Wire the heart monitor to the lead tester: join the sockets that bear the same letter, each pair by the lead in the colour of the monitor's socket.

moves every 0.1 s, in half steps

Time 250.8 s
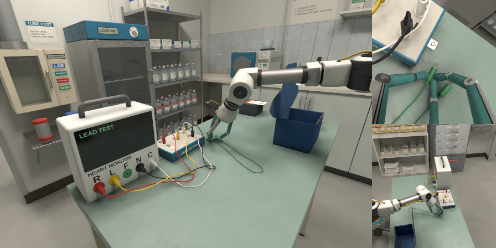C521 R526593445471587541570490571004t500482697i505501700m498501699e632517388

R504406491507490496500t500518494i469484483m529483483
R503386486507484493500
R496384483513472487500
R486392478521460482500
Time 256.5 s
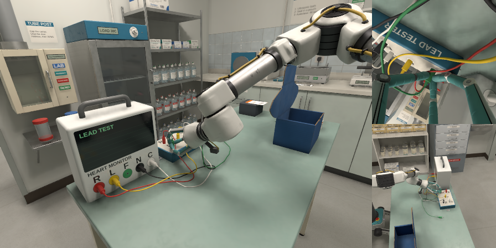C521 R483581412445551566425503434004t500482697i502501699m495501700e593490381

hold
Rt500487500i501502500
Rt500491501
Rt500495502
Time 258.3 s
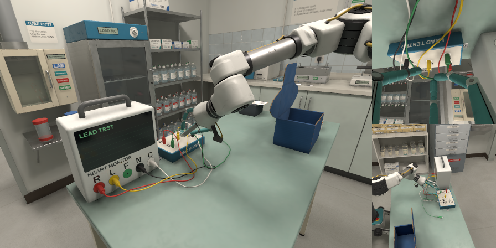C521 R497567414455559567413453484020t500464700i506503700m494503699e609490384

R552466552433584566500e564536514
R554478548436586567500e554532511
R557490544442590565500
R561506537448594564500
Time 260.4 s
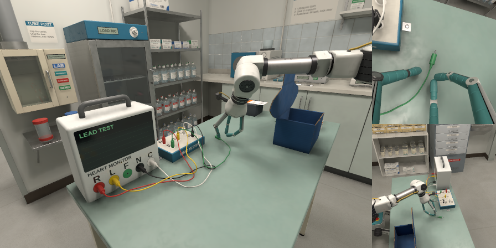C521 R541585439491587549594490534020t500464700i506503700m494503699e636512387

R488516536503478501500t500505500i496498500m504498500
R484526553503470501500t500505500
R485530555500470500500t500505500
R488532541500478500500t500505500
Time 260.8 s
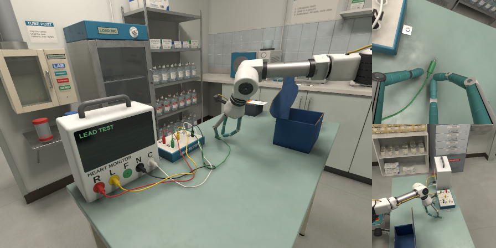C521 R539589446485586548588490546014t500470700i505502700m495502700e636514387

R492530524t500505500
R495522510t500505500
R497512502t500505500
Rt500505500
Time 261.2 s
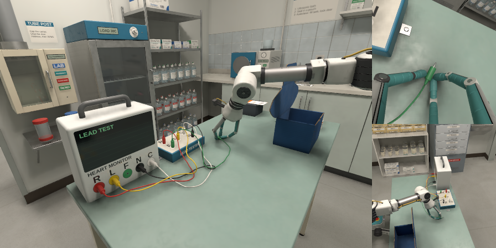C521 R537593450482586547586490550010t500477699i505502700m495502700e635516388

R501500497t500505500
R501500497t500506498i490495496m509496496
Rt500517493i475487487m524487487
Rt500528488i462479477m537479477
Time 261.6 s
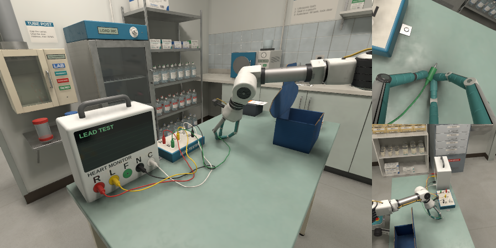C521 R537593450482586547586490550006t500481698i504502700m496502700e635516388

Ri463479477m537479477
Rt500519494i470484484m530483484
hold
Rt500519494
hold
R497486492
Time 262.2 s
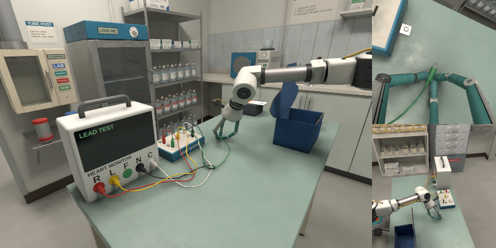C521 R537593450482586547586490550004t500482698i504502700m496502700e635516388

R490462485500498500500t500521493i469482482m531482482
R482432476t500519493i471483483m530483483
R474404467501498502500
R469392458501498502500t500519494
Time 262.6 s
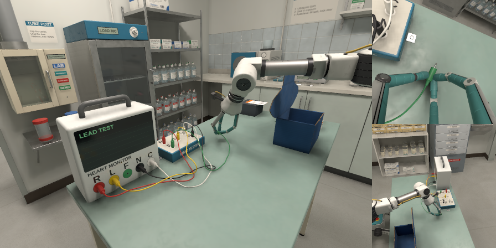C521 R535583446481586547585491551004t500482697i504501700m496502700e635514387

R463394450500496500500e480462498
R455406436498496501500e476462499
R441424419498494501500e462464500
R426444398499492503500e453468501
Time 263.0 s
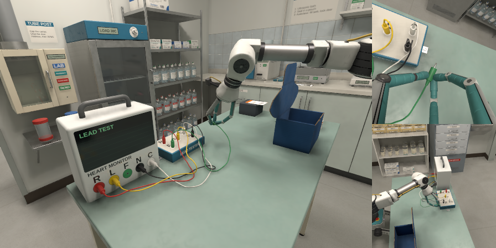C521 R527569436479586546584492553004t500482698i504501700m496502700e631507387

R411466379498492504500
R401480366498490504500
R395492358498490504500
R394496356498490504500e406478498
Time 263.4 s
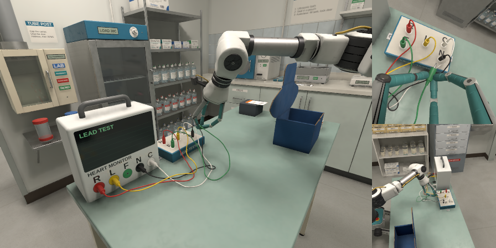C521 R511566415475586544581494558004t500482698i504501700m496502700e620503388

R393496355498490504500e401476494
R395494354498490504500e393476488
R395496354498490504500e390482484
R395496354496488505500e389484478
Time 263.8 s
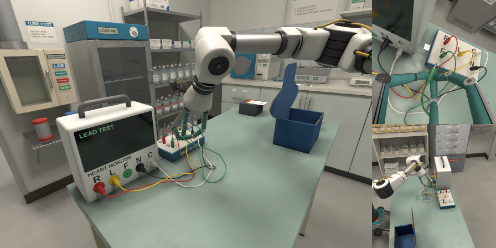C521 R494566392472586542578496562004t500482698i504501700m496502700e603498386

R395496354496488505500
R395498358496490505500
R397502364498490504500
R405510385498492504500
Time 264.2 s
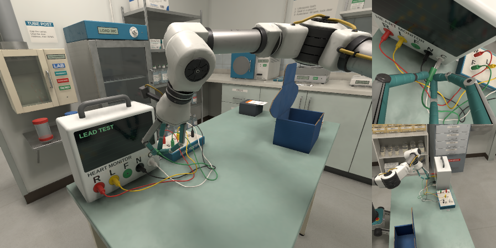C521 R477566370467586539575499566004t500482698i504501700m496502700e583496380

R425520415499492503500
R443534451
R457546480499496503500
R463558502e470528493
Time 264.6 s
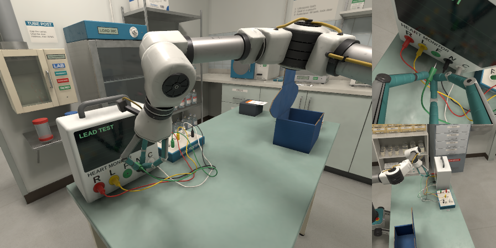C521 R467572362465586537573500569004t500482698i504501700m496502700e571498376

R469566515e478536500
R472568523
R476564522
R482548516
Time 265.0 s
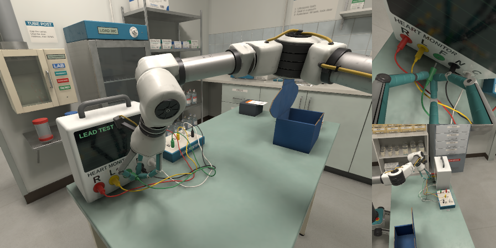C521 R462583365465586537573500569004t500482698i504501700m496502700e568504376

R489528509
hold
R499502498
hold
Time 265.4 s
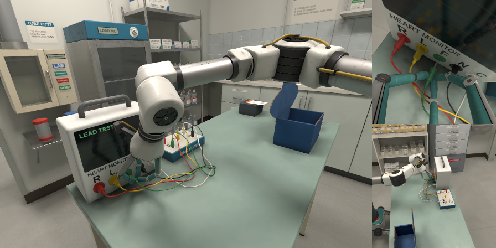C521 R461585366465586537572500569004t500482698i504501700m496502700e567506376

hold
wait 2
R497494502502504499500
R493494507502506499500
R488494510
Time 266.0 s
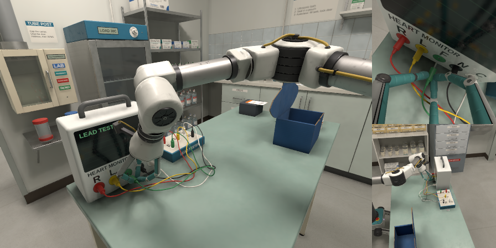C521 R461585367465586538573500568004t500482698i504501700m496502700e566506375

R487496513500504500500
R485496514
R484496512
R488496508
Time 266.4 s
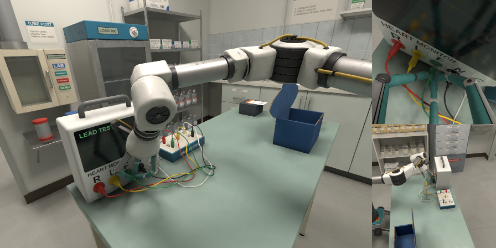C521 R458585369466586538575500567004t500482698i504501700m496502700e565506374

hold
Rt500523492i467482480m534481480
Rt500526490i464480477m537479477
Rt500529489i461478474m541477474
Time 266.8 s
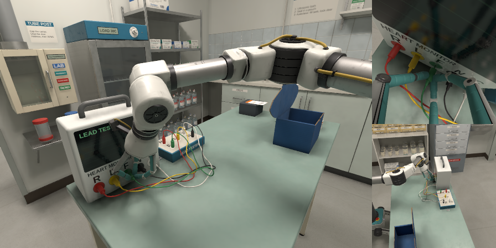C521 R458585369466586538574500567004t500482697i503501699m496502700e564507374

hold
R494498506
R490498514
R486498519
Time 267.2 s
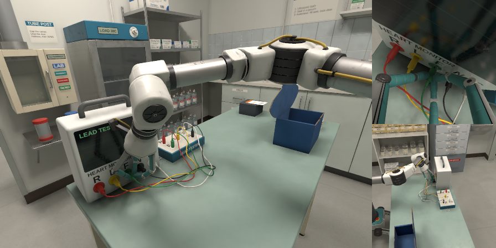C521 R457585370466586538574500567004t500483697i502501699m496502700e564507374

R486498519
R487496517
Ri462478475
R494500509
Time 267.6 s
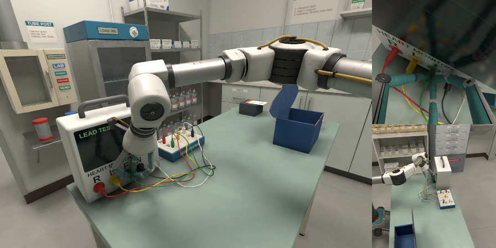C521 R456584371466586537574500567003t500483697i500501698m494501700e564507374

R500500500
R504500495t500527490
hold
hold
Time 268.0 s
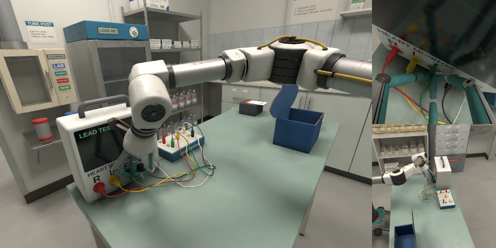C521 R457584371466586538574500567003t500483697i500501698m494501700e564507374

Rt500524491i467480479m539480476
Rt500518494i474484485m532484482
hold
hold
hold
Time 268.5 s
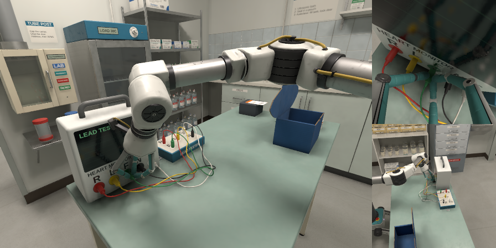C521 R457584371466586538575500567003t500483697i501501699m494501700e564507374

Rt500492500i505502501m500502499
Rt500488500
Rt500488500
Rt500495501
